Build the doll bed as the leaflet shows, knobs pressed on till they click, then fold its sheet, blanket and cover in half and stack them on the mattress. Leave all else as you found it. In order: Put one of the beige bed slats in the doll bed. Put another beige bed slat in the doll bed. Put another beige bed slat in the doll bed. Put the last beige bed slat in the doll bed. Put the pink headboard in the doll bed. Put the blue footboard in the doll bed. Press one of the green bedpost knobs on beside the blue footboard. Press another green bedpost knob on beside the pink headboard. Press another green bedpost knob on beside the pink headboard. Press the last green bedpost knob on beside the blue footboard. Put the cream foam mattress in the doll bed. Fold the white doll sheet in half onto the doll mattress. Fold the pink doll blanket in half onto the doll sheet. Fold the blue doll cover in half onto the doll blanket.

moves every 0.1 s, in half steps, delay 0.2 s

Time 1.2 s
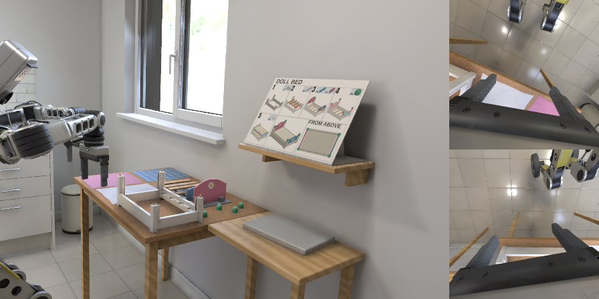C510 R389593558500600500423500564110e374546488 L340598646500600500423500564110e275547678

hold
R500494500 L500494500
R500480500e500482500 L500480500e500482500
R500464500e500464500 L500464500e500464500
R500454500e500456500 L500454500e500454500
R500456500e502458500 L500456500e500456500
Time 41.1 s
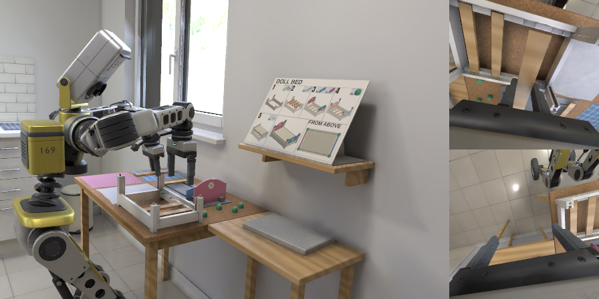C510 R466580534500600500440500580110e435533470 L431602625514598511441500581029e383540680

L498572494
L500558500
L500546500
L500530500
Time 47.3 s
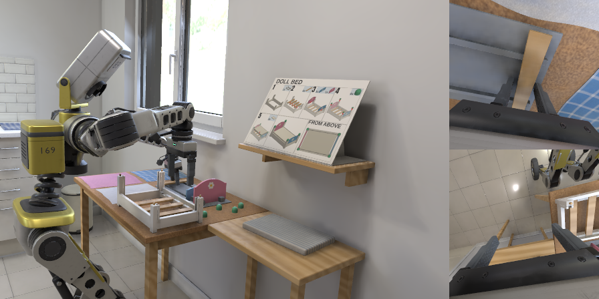C510 R466580534500600500440500580110e435533470 L440636720514599510441500581043e368563689

hold
hold
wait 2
L500492500
L500482500
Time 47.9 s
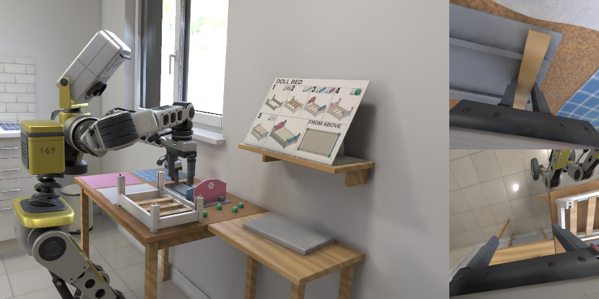C510 R466580534500600500440500580110e435533470 L440636720514598511441500581029e368563689

L500464500
L500446500
L500426500
L500412500
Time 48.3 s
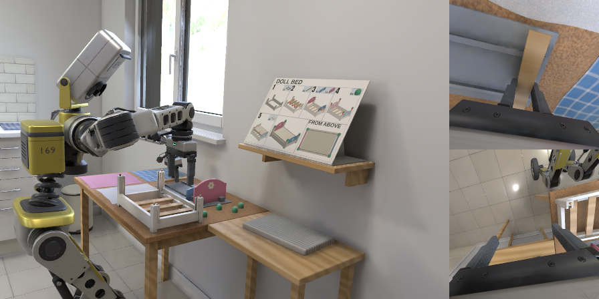C510 R466580534500600500440500580110e435533470 L440631721514598511441500581029e367561690

L500404500498500500500
L498402496
L496404482
L493412464
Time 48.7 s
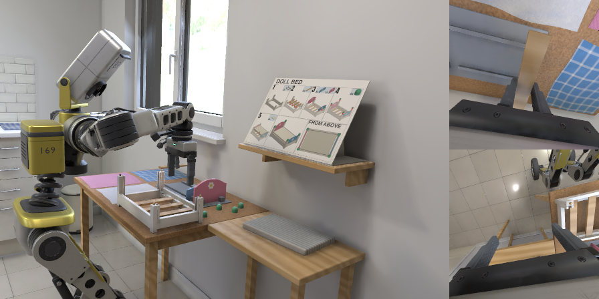C510 R466580534500600500440500580110e435533470 L440611721514598510441500581029e364553692

L483440438e468462509
L478470415
L476490405
L476498401
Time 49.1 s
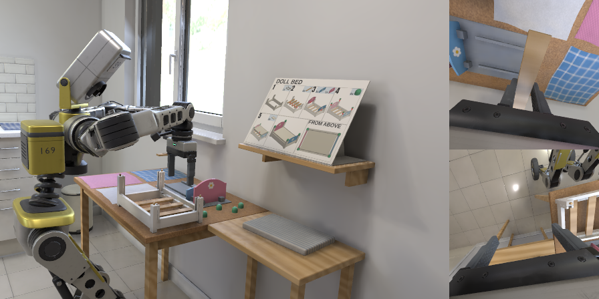C510 R466580534500600500440500580110e435534470 L438596710514598511441500581029e360544693

L474502399
L474502399
L476502401
L476502401
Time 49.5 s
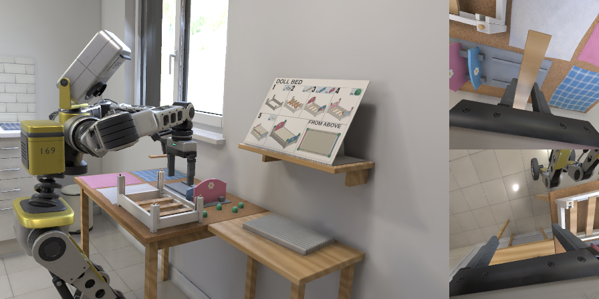C510 R466580534500600500440500580110e435534470 L432595689514598511441500581029e353541695

L476500399
L474500399
L474500399
L476502401
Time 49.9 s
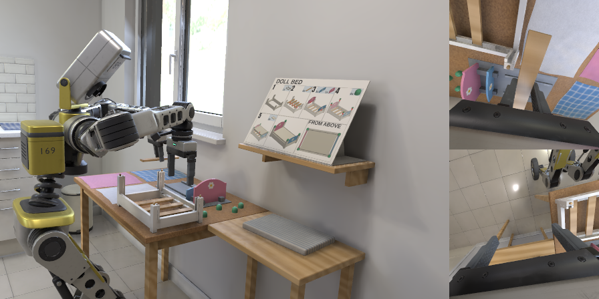C510 R466580534500600500440500580110e435534470 L427595668514598511441500581029e354540695

L476502401e542484483
L476508405
L480532424
L485558446
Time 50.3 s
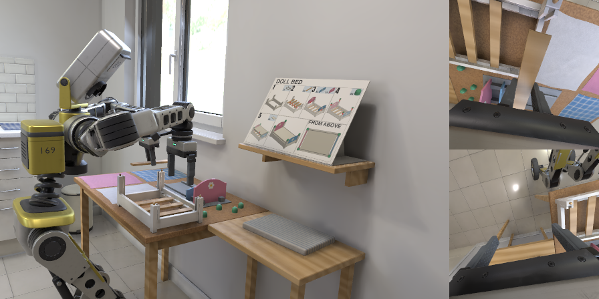C510 R466580534500600500440500580110e435533470 L421595646514598511441500581029e361538692

L493572470
L498576488500500500500
L500572498
L500566500
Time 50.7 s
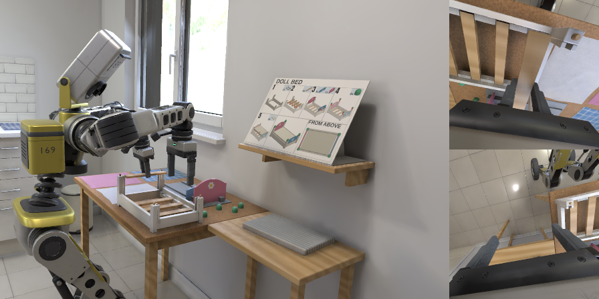C510 R466580534500600500440500580110e435533470 L419608636514599510441500581029e369542689

L500556500
L500544502
L500528502
L500516500
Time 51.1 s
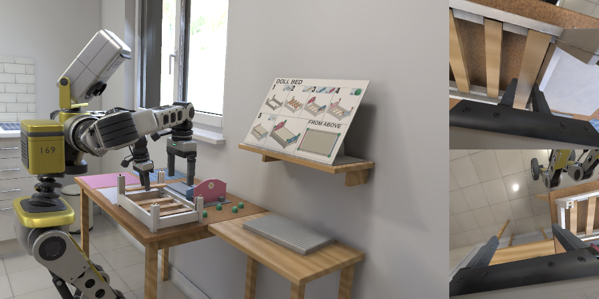C510 R466580534500600500440500580110e435533470 L419621636514598510441500581029e371551688

hold
L500502500
hold
hold
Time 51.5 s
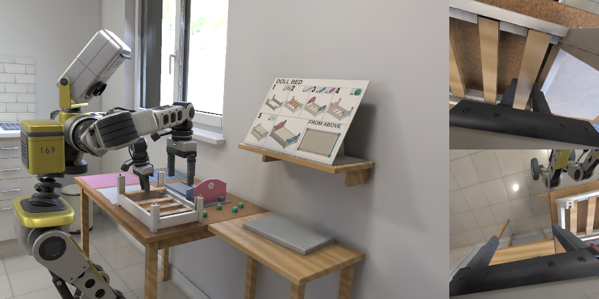C510 R466580534500600500440500580110e435533470 L419624636514598510441500581029e371553688

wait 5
L500506500
L500514500
L500522500
L500524500
L500522500
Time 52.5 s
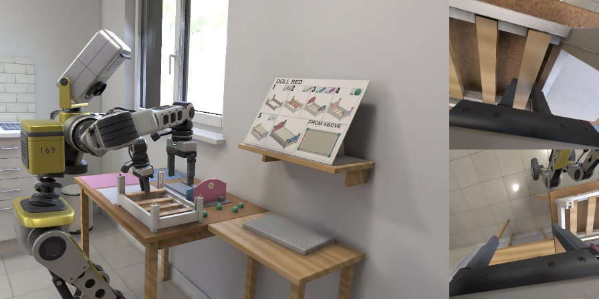C510 R466580534500600500440500580110e435533470 L419626636514598510441500581029e371554688

L500514500
L500506500
L500502500
hold
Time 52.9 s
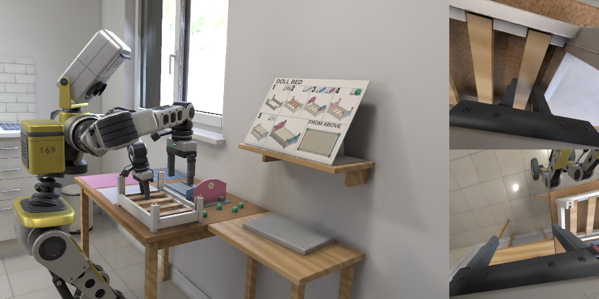C510 R466580534500600500440500580110e435533470 L419630636514598510441500580029e372557688

hold
L500500500500500500511
hold
hold
hold
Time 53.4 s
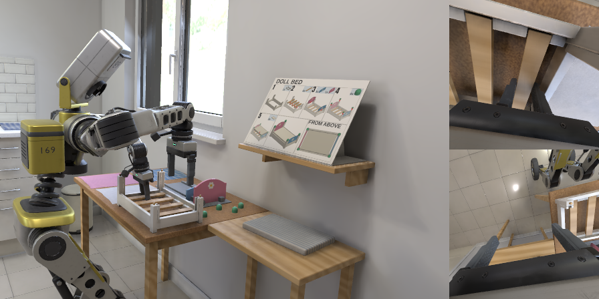C510 R466580534500600500440500580110e435533470 L419631636514598510441500581040e372557688

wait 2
L500492500
L500480500
L500464500
L500446500e498462504
L500426500
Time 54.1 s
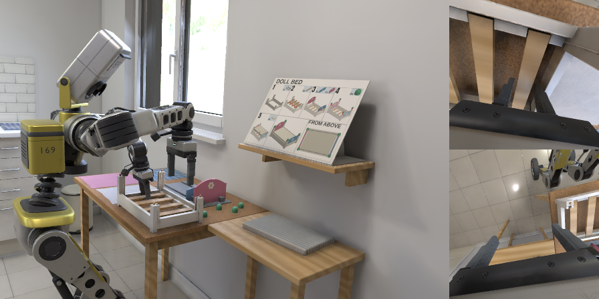C510 R466580534500600500440500580110e435533470 L419628636514598510441500581040e371554688

L502412500
L506404502
L514404502
L540416509502500498500
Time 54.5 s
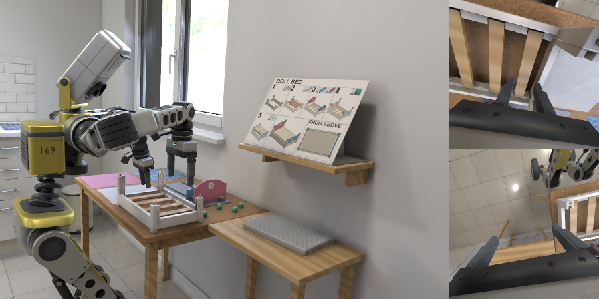C510 R466580534500600500440500580110e435534470 L419614636514598510441500580040e370546689

L566432516504500496500
L586458520504500496500
L596480522504500494497
L602492522504500492500
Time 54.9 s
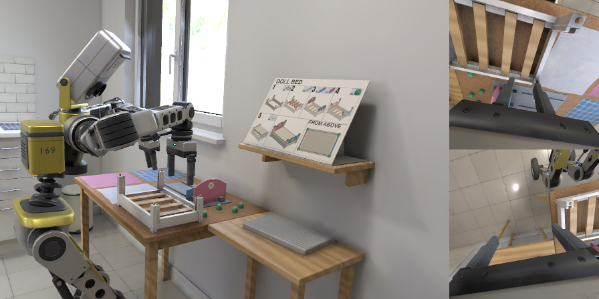C510 R466580534500600500440500580110e435534470 L427595638516598512441500581040e372537687

L603494524504500492500
L601496524506500492500
L601496524506500492500
L603496524506502492500
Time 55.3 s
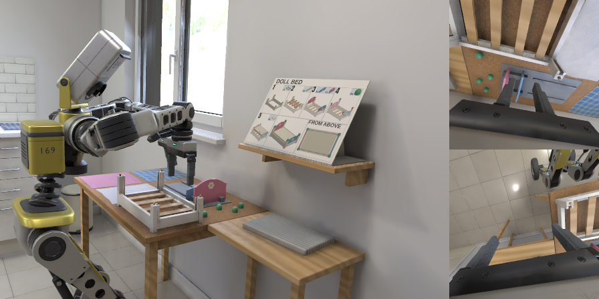C510 R466580534500600500440500580110e435534470 L448592643520597514441500580037e381537680

L601500524506502492500
L593516524504500492500
L581530524504500492500
L564544521
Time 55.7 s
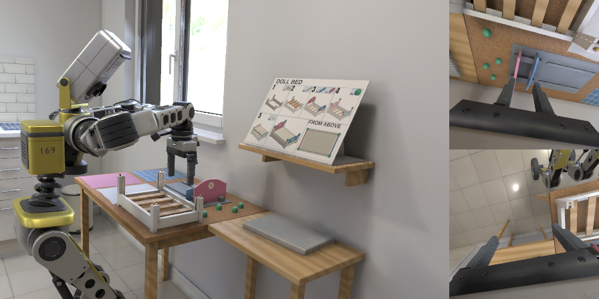C510 R466580534500600500440500580110e435534470 L470591648524595518441500581037e392539670

L546552519
L530550515
L518544510502500498500
L508530506
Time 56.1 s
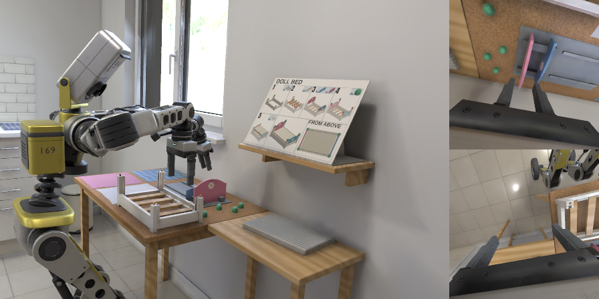C510 R466580534500600500440500580110e435534470 L484599652527595519441500581037e400545660

L504518504
L502508502
hold
hold
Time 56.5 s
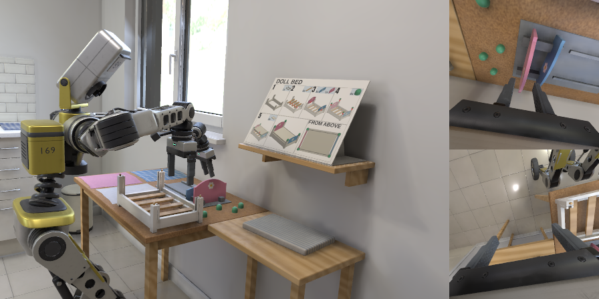C510 R466580534500600500440500580110e435534470 L487605654527594520441500581037e401549657

L500500500
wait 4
L500508500
L500518500
L500532500
L500540500
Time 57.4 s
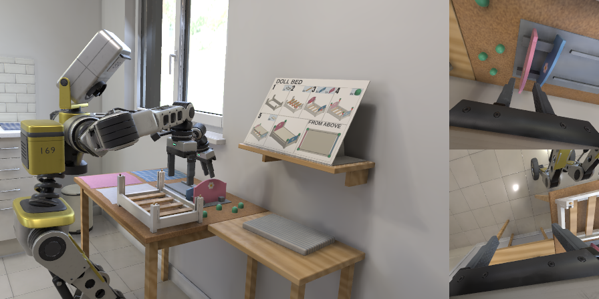C510 R466580534500600500440500580110e435533470 L487606654527594520441500581037e401549657

L500542500
L500536500
L500528500
L500518500
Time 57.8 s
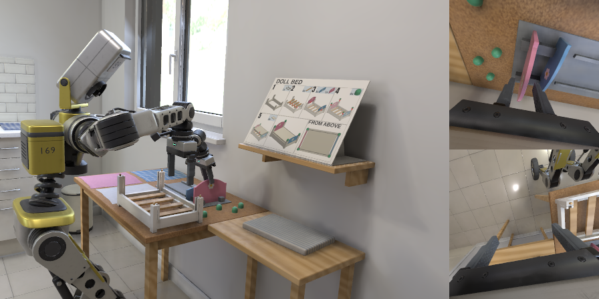C510 R466580534500600500440500580110e435534470 L487615654527594520441500581037e402554656

hold
L500502500
L500500500500500500463
hold
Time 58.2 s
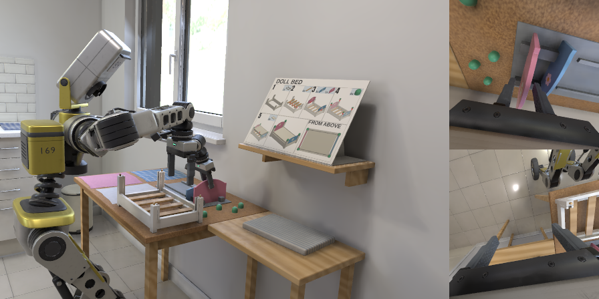C510 R466580534500600500440500580110e435534470 L487619654527594520441500581037e402556656

hold
hold
hold
hold
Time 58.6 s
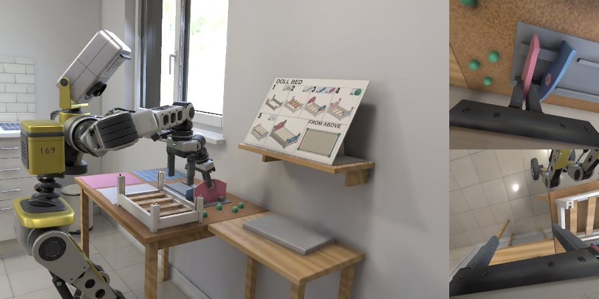C510 R466580534500600500440500580110e435534470 L487619654527594520441500581007e402556656

L500492500
L500482500
L500470500
L500464500
L500452500
L500440500
